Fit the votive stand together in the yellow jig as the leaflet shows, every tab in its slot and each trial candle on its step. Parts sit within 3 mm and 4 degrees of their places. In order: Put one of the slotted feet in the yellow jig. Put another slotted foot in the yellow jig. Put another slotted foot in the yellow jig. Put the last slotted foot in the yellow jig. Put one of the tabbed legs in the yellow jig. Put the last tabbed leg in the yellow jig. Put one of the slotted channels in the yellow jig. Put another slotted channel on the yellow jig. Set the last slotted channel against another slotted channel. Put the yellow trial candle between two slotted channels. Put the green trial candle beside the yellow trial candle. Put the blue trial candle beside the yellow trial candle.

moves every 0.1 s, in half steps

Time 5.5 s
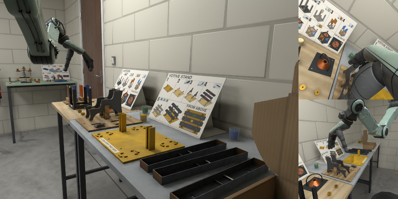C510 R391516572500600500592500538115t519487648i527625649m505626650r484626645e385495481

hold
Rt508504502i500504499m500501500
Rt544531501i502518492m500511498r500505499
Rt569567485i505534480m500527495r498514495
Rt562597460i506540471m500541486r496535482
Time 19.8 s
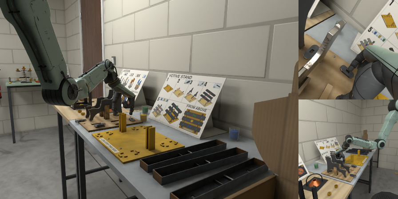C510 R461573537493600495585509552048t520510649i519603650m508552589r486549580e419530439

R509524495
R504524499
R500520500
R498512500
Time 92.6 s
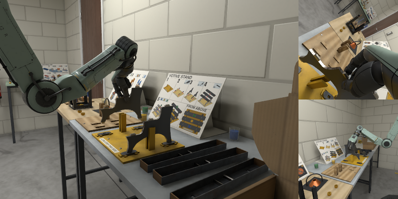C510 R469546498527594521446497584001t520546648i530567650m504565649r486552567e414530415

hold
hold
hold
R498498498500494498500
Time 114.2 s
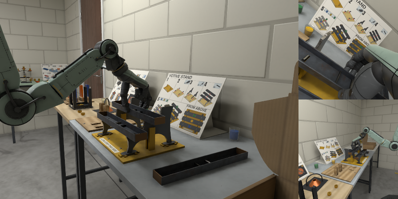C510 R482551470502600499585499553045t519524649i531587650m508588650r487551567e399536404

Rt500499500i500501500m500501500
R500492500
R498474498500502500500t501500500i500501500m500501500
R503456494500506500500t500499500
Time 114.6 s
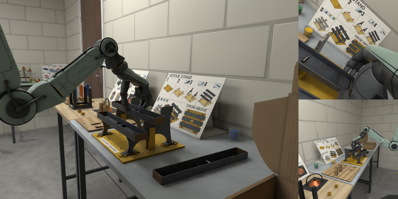C510 R482549470502600499585499552049t519522649i531589650m508590650r487552567e400536404

R519444480500516500500t500495500i500505500m500505500r500500501
R539438465500528500500t500493500i500507500m500508500r500498505
R555456451500534502500i499507500r500497508
R566478440500536502500m500503500r500497508
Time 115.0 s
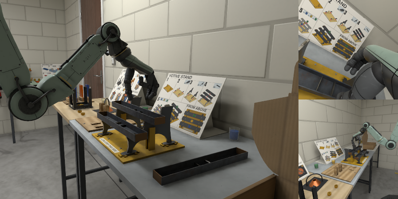C510 R489537463502600500593499535061t519516649i531596650m508597650r487549572e407534408

R567494438500538500500r500499507
R564500440500538500500
R562504442500536500500r500500503
R560504443498536500500
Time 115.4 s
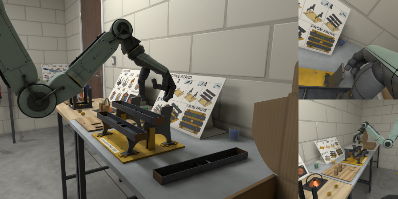C510 R503536450500600500600500508063t519515649i530597650m508597650r487548579e414532408

R560504445498538498500
R560504445500538498500
R560504445500536498500
R558504445498536498500
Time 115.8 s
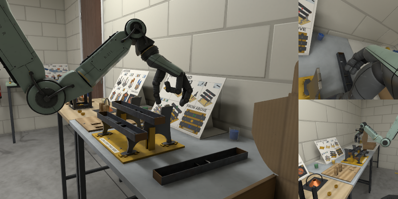C510 R517537437501600501598499479063t519515649i530597650m508597650r487548580e422529409

R557506447498536498500
R557508447500536498500
R557516447498538500500
R555528449498538500500
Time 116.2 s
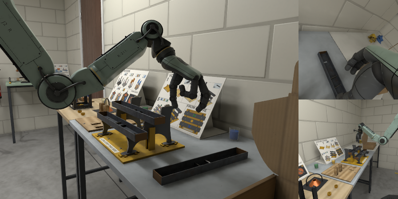C510 R529539425501600500588499452063t519515649i530597650m508597650r487548580e430524409

R548544456498536498500
R541560463498536498500
R532574472498536500500
R523584479498536500500
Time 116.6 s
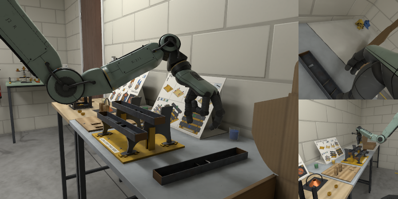C510 R539552416500600499571499430063t519515649i530597650m508597650r487548580e436521409

R514592486498536498500
R509594493500534498500
R503576496500526498500
R500552500498516498500
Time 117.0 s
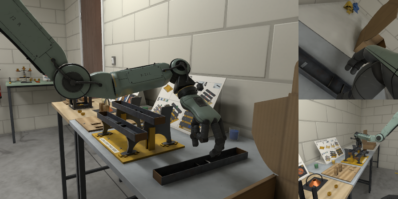C510 R541571414500600499551499414063t519515649i530597650m508597650r487548580e440518410

R500526502498508500500
R498508500500502500500
hold
hold
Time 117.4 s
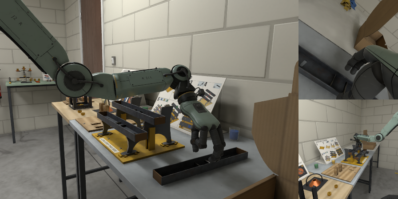C510 R541574414501600499548498413063t519515649i530597650m508597650r487548580e441517411

hold
R502514502
R502530502
R502534502
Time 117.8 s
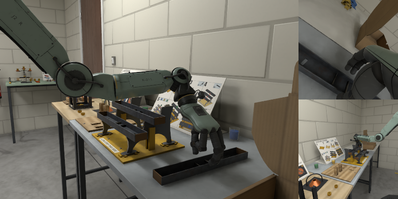C510 R541577414500600498548498413063t519515649i530597650m508597650r487548580e441517411

R502530500
R500518500
hold
hold
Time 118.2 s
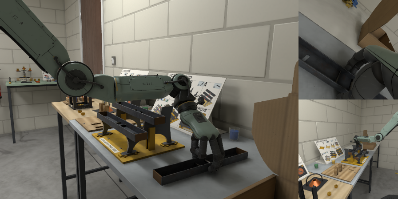C510 R541582414500600498548498413063t519515649i530597650m508597650r487548580e442517411

hold
Rt500502500i500498500m500498500
Rt500505500i500495500m500494500
Rt500505500
Rt500505500i500495500m500494500
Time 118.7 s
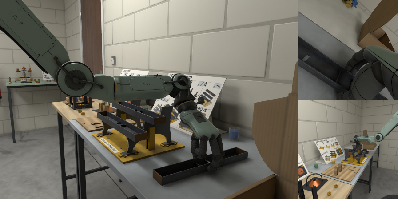C510 R541582414501600499549498413055t520518649i530593650m508593650r487548580e442517411

Rt500504500i500494500m500494500
Rt500504500i500494500m500494500
Rt500504500i500494500m500499500
Rt500500499i500498499m500498499
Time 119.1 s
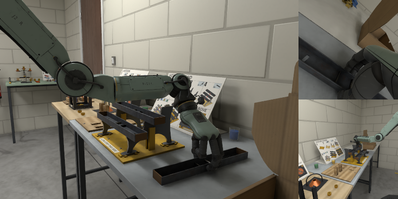C510 R542582414501600499548498413048t520521649i531588651m508589651r487548580e442517411

R500500502t501511498i500494498m500493497r500500498
Rt501523495i499488497m499487496r500500496
R500496502t502531493i498484497m499484495
R500478502500496500500r500500496
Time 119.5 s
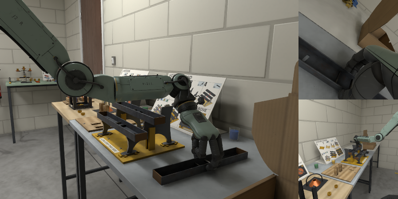C510 R541582414500600499549499413045t520523648i530587650m508588650r487548576e442517411

R500456502500492500500i499484497r500500497
R500428502500482498500r500500497
R496406503500474498500r500501497
R491400509500468500500
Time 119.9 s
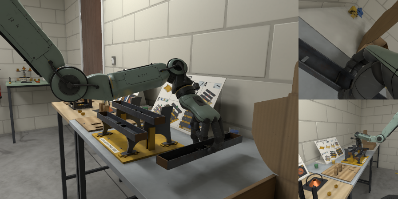C510 R541566415501600499562498422044t520523649i531587650m508587650r487549572e438520409

R490406515500466500500r500501497
R485416520500466500500
R480422526500464502500r500501497
R478426531500464500500
